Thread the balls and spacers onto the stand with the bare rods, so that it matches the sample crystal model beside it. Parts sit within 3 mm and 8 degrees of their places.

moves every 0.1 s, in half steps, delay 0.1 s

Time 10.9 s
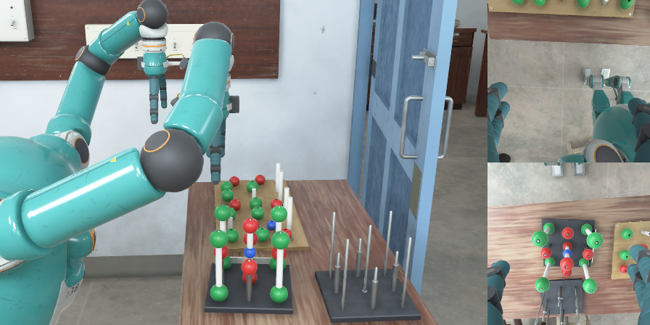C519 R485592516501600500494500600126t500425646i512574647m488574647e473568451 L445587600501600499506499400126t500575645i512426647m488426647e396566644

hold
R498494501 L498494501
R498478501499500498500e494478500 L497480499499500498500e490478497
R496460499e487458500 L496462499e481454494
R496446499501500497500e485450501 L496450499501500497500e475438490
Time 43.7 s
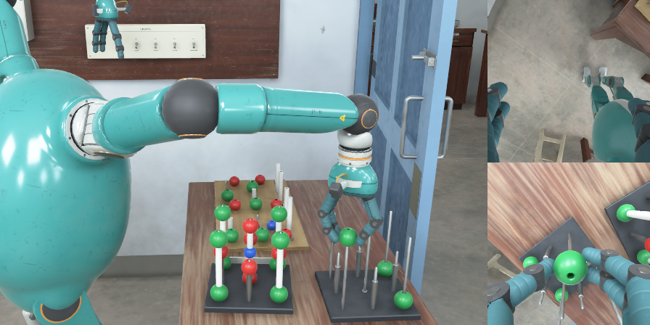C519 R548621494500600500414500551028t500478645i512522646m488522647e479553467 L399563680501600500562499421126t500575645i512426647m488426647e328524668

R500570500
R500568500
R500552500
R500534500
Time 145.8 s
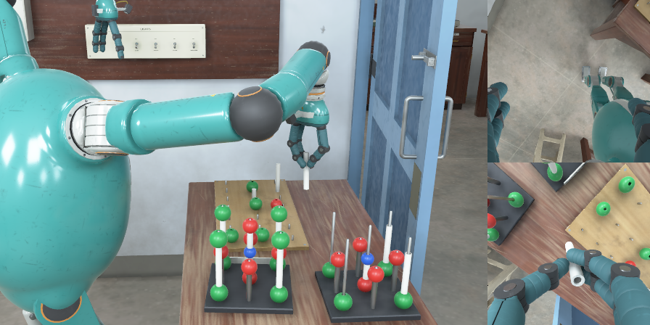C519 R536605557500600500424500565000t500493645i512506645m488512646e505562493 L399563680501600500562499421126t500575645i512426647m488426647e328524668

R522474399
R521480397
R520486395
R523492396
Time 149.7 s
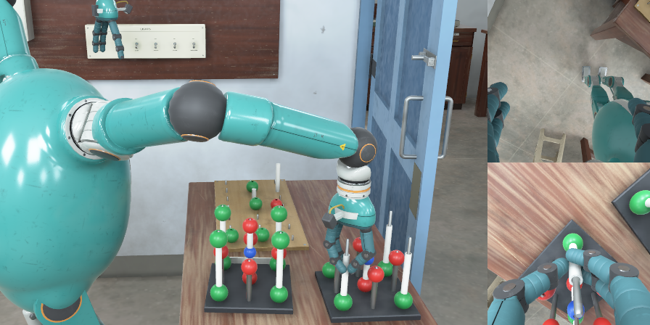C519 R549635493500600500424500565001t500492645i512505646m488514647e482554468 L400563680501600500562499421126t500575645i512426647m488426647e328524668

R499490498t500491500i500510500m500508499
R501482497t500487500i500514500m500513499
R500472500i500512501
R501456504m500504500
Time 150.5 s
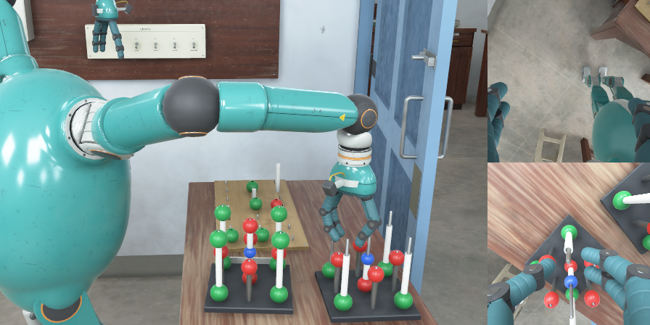C519 R548618497501600500424500565029t500477646i512522647m488524647e480552467 L400563680501600500562500421126t500575645i512426647m488426647e328524668

R484466599500504500500
R483488608
R482498610500504500500
R482504610501504502500
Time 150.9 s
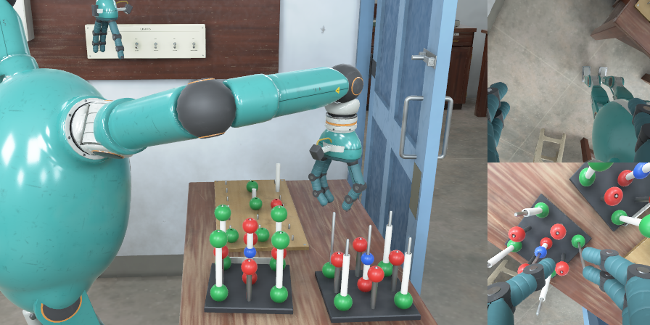C519 R545611518501600500426501567029t500477646i512522647m488523647e485554471 L400563680501600500562500421126t500575645i512426647m488426647e328524668

R482506612501504502500
R482508612
R482510610500504500500e550518557
R482512610
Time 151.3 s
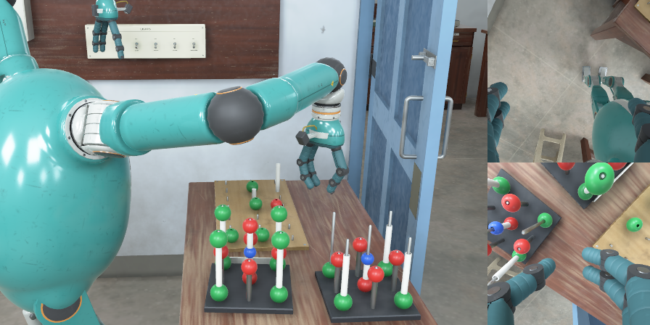C519 R540612542500600499428501569029t500477646i512522647m488523647e496559481 L400563680501600500562500421126t500575645i512426647m488426647e328524668

R482514610502504499500
R482516610
R481518609501504502500
R483516608501504502500
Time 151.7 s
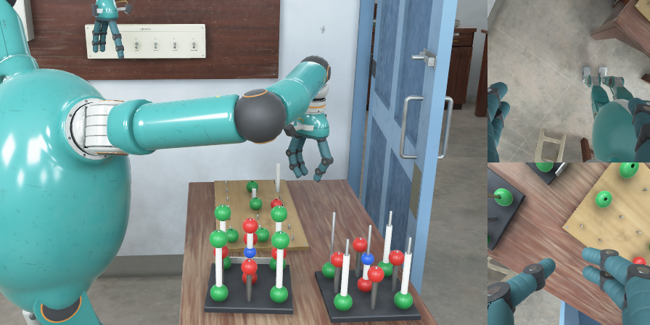C519 R536615567500600500430501571029t500477646i512522647m488523647e506564496 L399563680501600500562500421126t500575645i512426647m488426647e328524668

R483518608500504500500e529516589
R481518609e522510592
R481516609502504499500
R481514609
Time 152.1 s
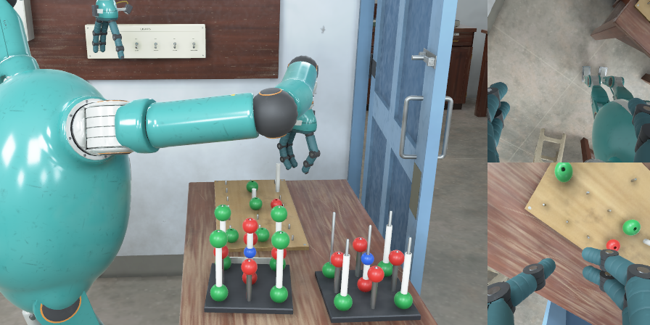C519 R532619591500600499432500573029t500477646i512522647m488523647e513568517 L400563680501600500562500421126t500575645i512426647m488426647e328524668

R481520609500504500500
R481518609
R481516609502502499500
R483518608501504497500
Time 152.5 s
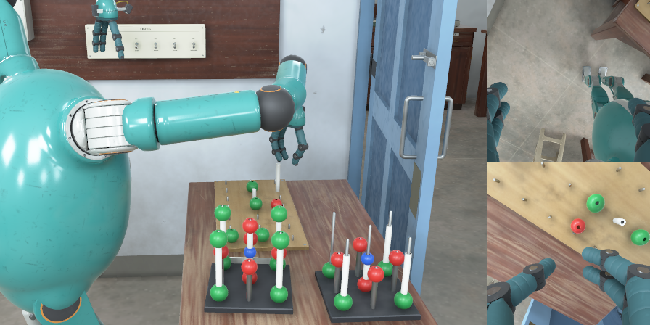C519 R528622615499600499434500575029t500477646i512522647m488523647e514571540 L400563680501600500562500421126t500575645i512426647m488426647e328524668

R482520606e468506607
R482526600502504499500e461508601
R484532586502504499500e459514589
R490538556
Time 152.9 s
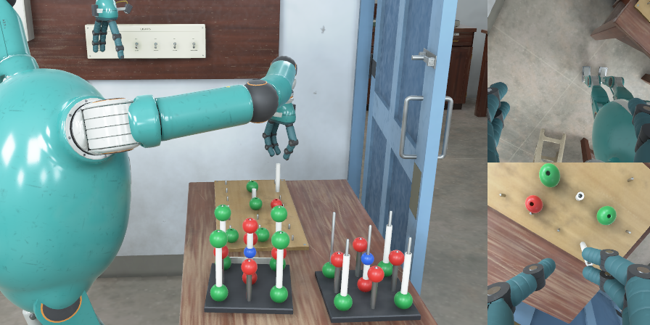C519 R524627638499600500436500577029t500477646i512522647m488523647e507573563 L399563680501600500562500421126t500575645i512426647m488426647e328524668

R497532527
R501520508
hold
hold
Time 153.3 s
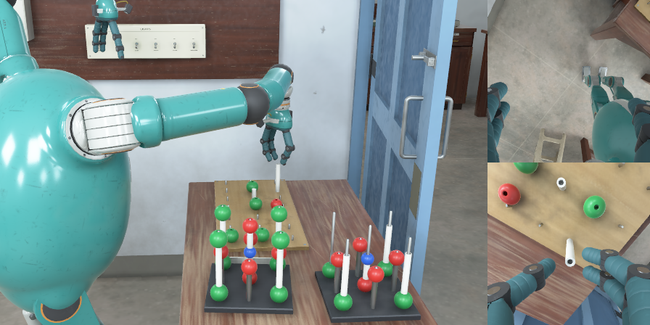C519 R523633643500600500436500577029t500477646i512522647m488523647e502577572 L400563680501600500562500421126t500575645i512426647m488426647e328524668

hold
R503518501t500506500i500495500m500494500
R506536500
R504540501t500506500i500495500m500494500
R503532501t500506500i500495500m500494500
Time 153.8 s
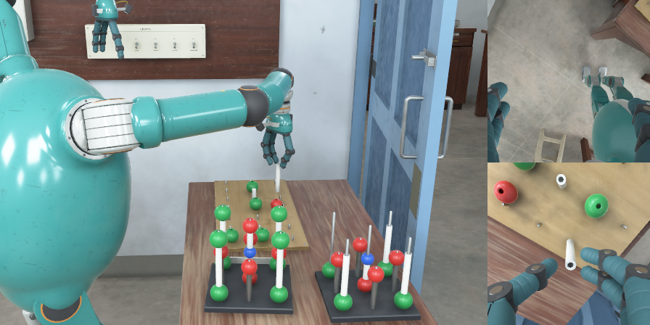C519 R524637644500600500436500577022t500481646i512520647m488519647e502579572 L399563680501600500562499421126t500575645i512426647m488426647e328524668

R500522500t500506500i500495500m500494500
R500514500t500506500i500495500m500494500
R500508500t500506500i500495500m500494500
Rt500506500i500495500m500494500
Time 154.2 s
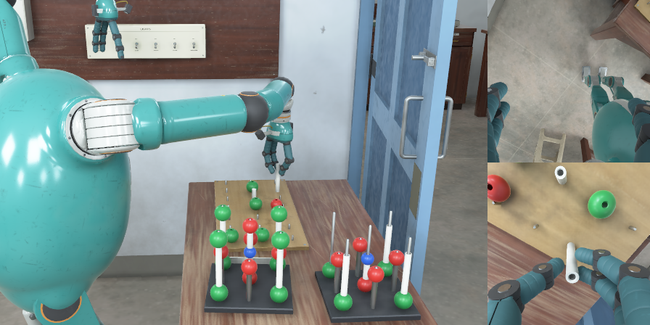C519 R524642644500600500436500577009t500487646i512514647m488513647e502582572 L399563680501600500562499421126t500575645i512426647m488426647e328524668

Rt500506500i500495500m500494500
Rt500502499i500499499m500498499
Rt500504497i500497498m500497498
Rt500507496i500495497m500495497
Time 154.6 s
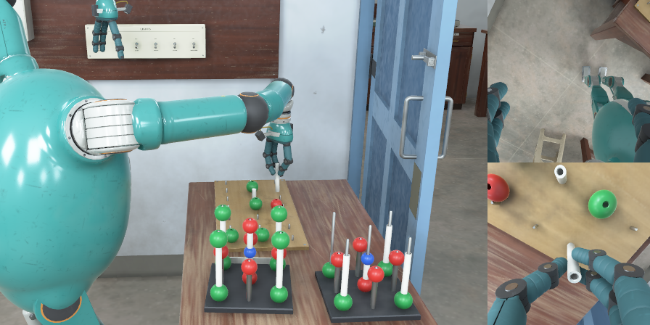C519 R524643644500600500436500577002t500491646i512511647m488509647e502582572 L399563680501600500562499421126t500575645i512426647m488426647e328524668

hold
R500494500
R500474500
R501452496
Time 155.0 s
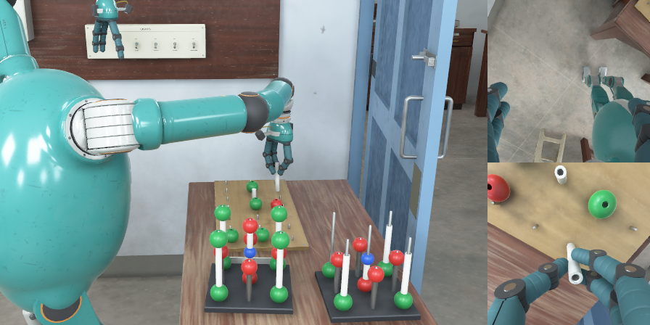C519 R524642644500600500436500577000t500492645i512511646m488508646e502582572 L400563680501600500562499421126t500575645i512426647m488426647e328524668

R506442470
R512440438e536464434
R517448416e541466413
R518458407
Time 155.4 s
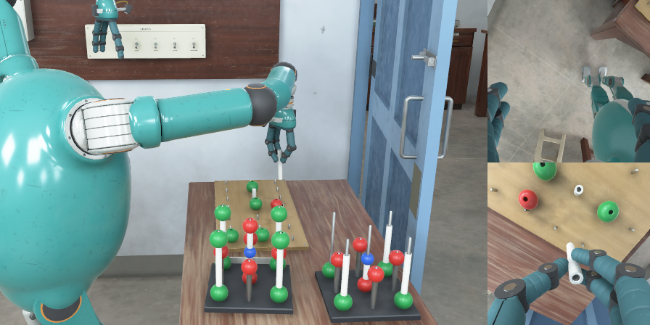C519 R526629634501600500436500577000t500492645i512511646m488508646e506576564 L399563680501600500562499421126t500575645i512426647m488426647e328524668

R517462403
R517460403
R517462405
R517462403
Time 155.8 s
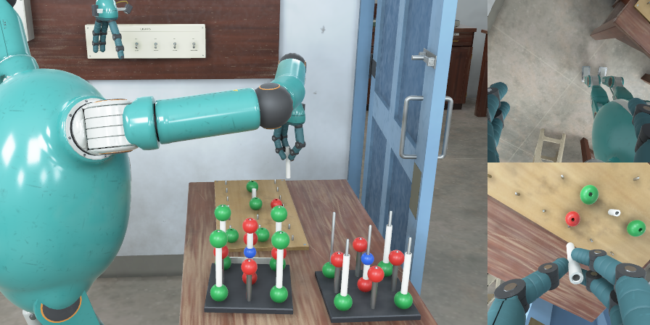C519 R530620613501600500436500577000t500492645i512511646m488508646e513571543 L399563680501600500562499421126t500575645i512426647m488426647e328524668

R519460404
R519462404e495474415
R517462405e490472417
R517462403
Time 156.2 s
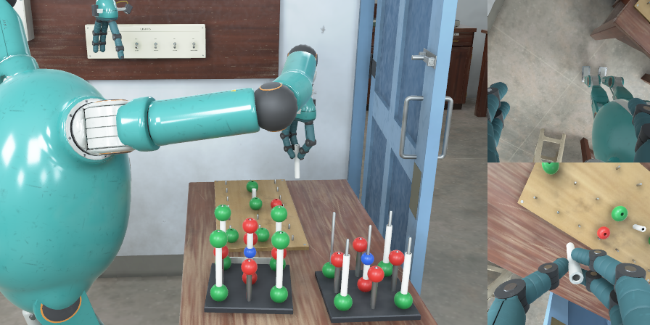C519 R534612591500600500436500577000t500493645i512511646m488508646e514566523 L400563680501600500562499421126t500575645i512426647m488426647e328524668

R517462403
R518466402
R518468400
R519472398
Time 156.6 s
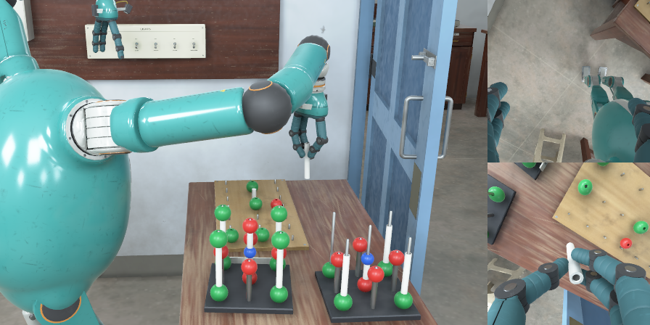C519 R538604570500600500436500577000t500493645i512511646m488508646e509562505 L399563680501600500562499421126t500575645i512426647m488426647e328524668

R519478398
R519484398
R519490398
R519494398
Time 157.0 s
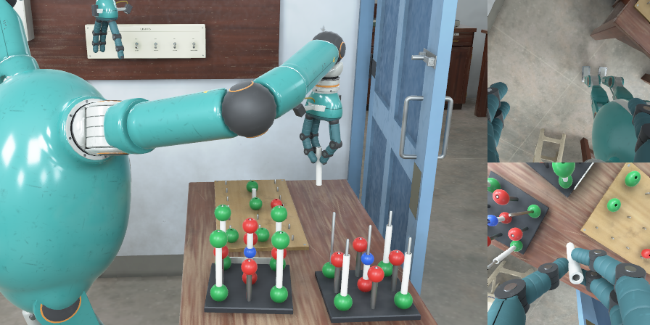C519 R542600547500600500436500577000t500493645i512511646m488508646e502559489 L399563680501600500562499421126t500575645i512426647m488426647e328524668

R517496403
R514498412
R511500435
R509500459
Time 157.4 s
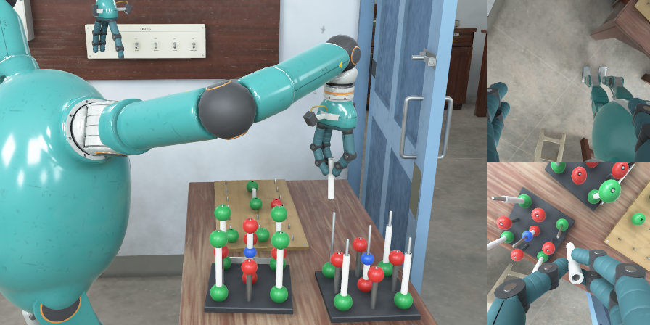C519 R545599527500600500436500577000t500493645i512511646m488508646e493556478 L399563680501600500562499421126t500575645i512426647m488426647e328524668

R504500482
hold
R500500500
hold
R500502500
R500512500
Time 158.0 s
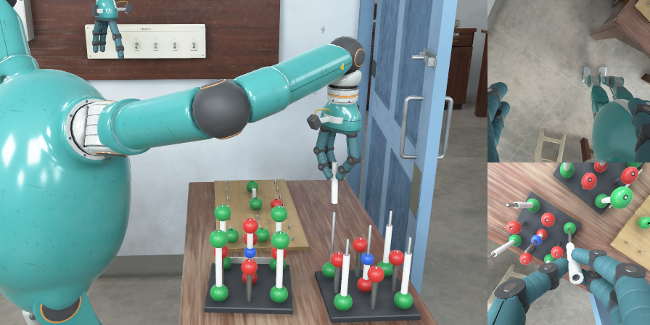C519 R546599523500600500436500577000t500493645i512511646m488508646e490555476 L399563680501600500562499421126t500575645i512426647m488426647e328524668

R500524500
R500528500
R502528499
R503528497
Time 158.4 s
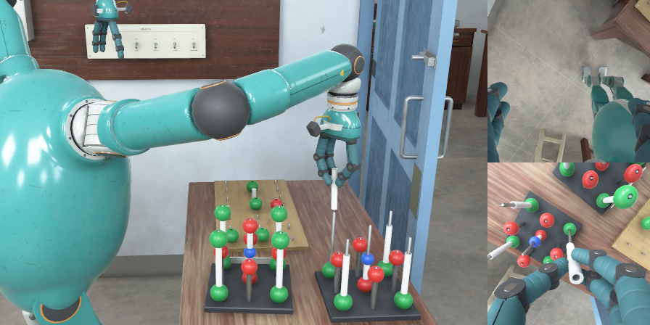C519 R546603523500600500436500577000t500493645i512511646m488508646e490556475 L400563680501600500562499421126t500575645i512426647m488426647e328524668

R504532494
R502544495
R502558499
R500570500
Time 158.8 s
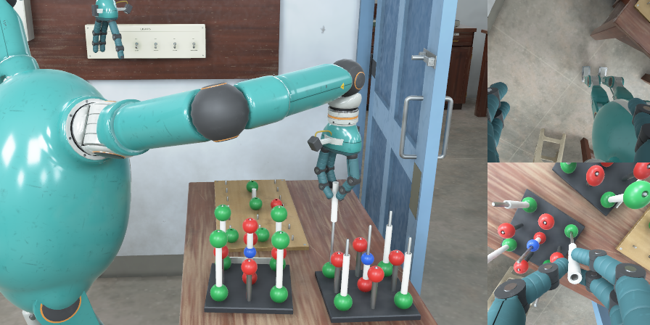C519 R547611523500600500436500577000t500493645i512511646m488507646e490556475 L399563680501600500562499421126t500575645i512426647m488426647e328524668

R499576498
R499570498
R499560498
R499544498
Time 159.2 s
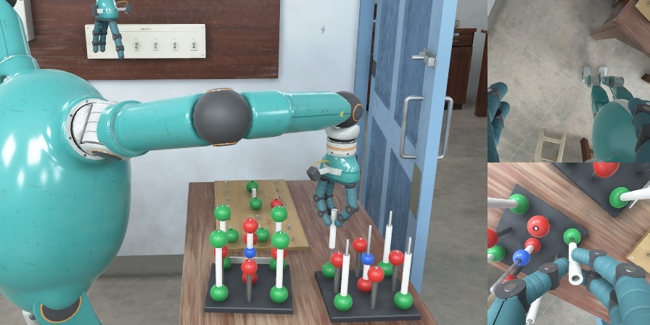C519 R547627523500600500436500577000t500493645i512511646m488507646e491559475 L400563680501600500562499421126t500575645i512426647m488426647e328524668

R499528498
R499514498
hold
hold
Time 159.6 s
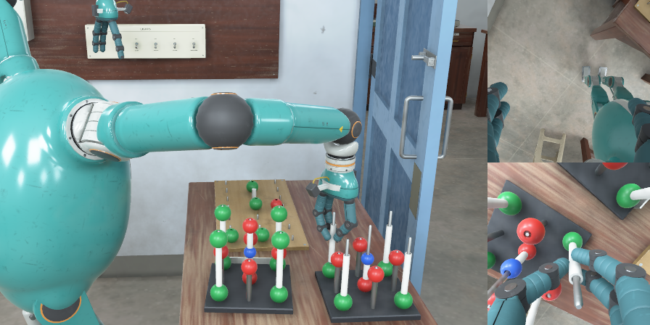C519 R547634523500600500436500577000t500493645i512511646m488507646e492560475 L400563680501600500562499421126t500575645i512426647m488426647e328524668

hold
R499502498t500503498i500496499m500498499
Rt500496500i500501500m500504500
R499502498t500489500i500507500m500510500
Rt500487501i500508501m500512501
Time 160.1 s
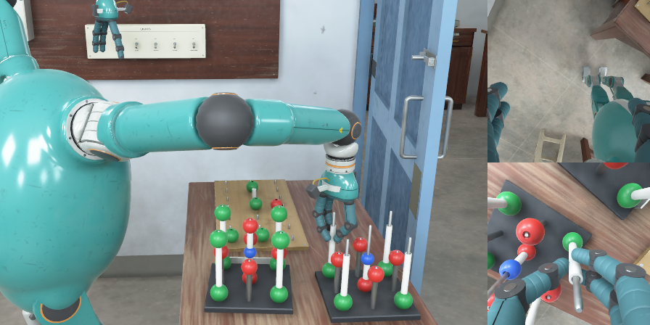C519 R547634523500600500436500577000t500492645i512511646m488508646e492560475 L400563680501600500562499421126t500575645i512426647m488426647e328524668

R499496498i500508501m500511501
R499488498i500505500m500508500
R500480500i500502500m500503500
R501474502m500499500
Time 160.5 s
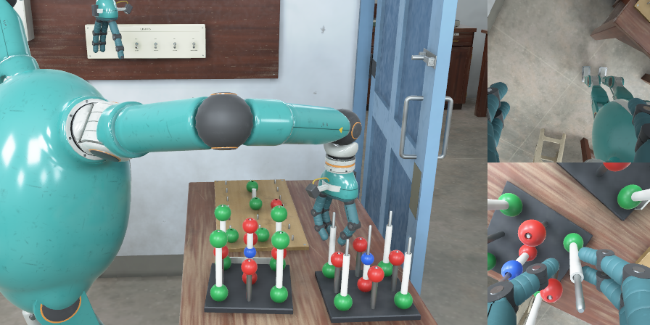C519 R547633522500600500436500577022t500480646i512519647m488520647e491560475 L400563680501600500562499421126t500575645i512426647m488426647e328524668

R501458502m500499500
R499444504m500499500
R493434522
R483434542
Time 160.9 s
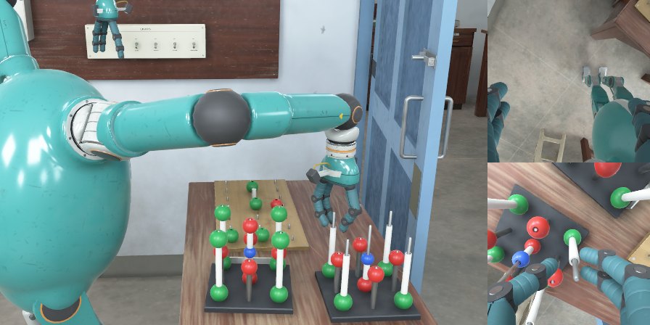C519 R547624523500600500436500577023t500479646i512520647m488520647e490558475 L400563680501600500562499421126t500575645i512426647m488426647e328524668

R473458573e518498521
R466488595
R463500604
R461504605
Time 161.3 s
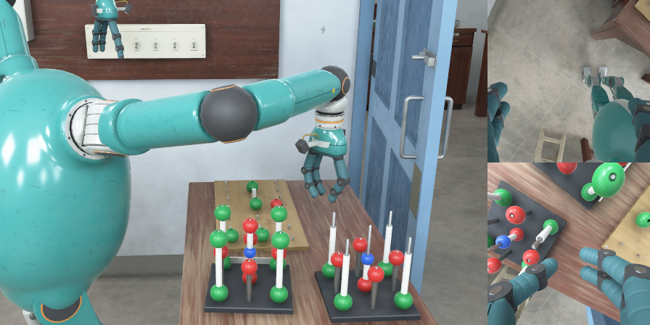C519 R541615537500600500436500577023t500479646i512520647m488520647e494558479 L399563680501600500562500421126t500575645i512426647m488426647e327524668

R461502605
R460504603
R462510603e539512569
R462518603e537512574
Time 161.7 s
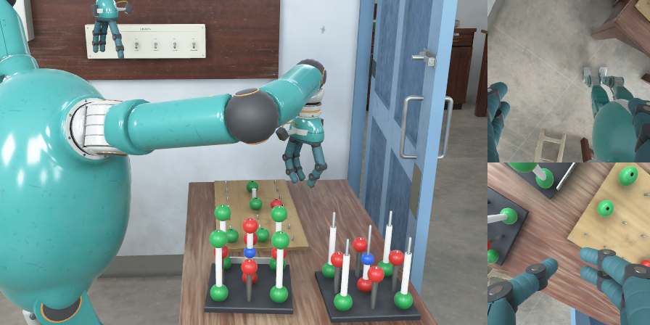C519 R532616560500600499436501577023t500479646i512520647m488520647e504562492 L400563680501600500562500421126t500575645i512426647m488426647e328524668

R461526601e534518579
R463532598
R464540596
R463546594
